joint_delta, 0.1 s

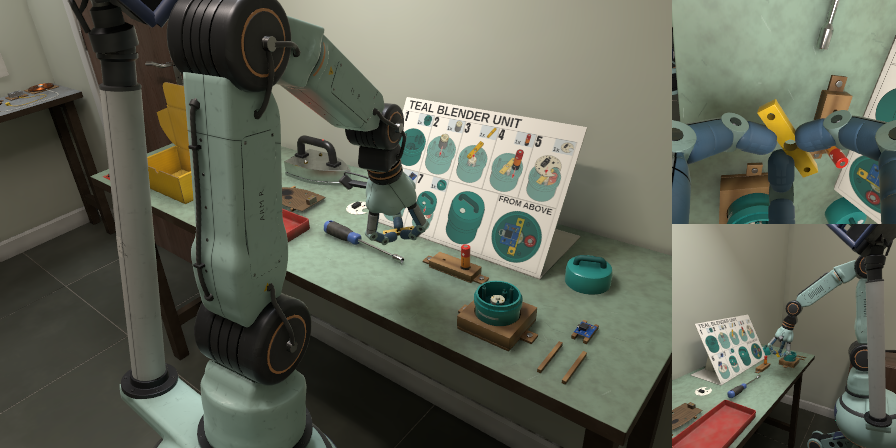R joints -9 -10 130 -3 34 30, 353 54 122, 25 4 -97, 91 -34 22, 12, tips 0 -14 132, 15 8 133, -11 4 131. Torso joints 146. Base. Camera -364 -526 687, 60 63 -50, 68 -73 -10

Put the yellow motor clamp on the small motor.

R540491497511511607488t500502499i495497498m504501498 B500500500
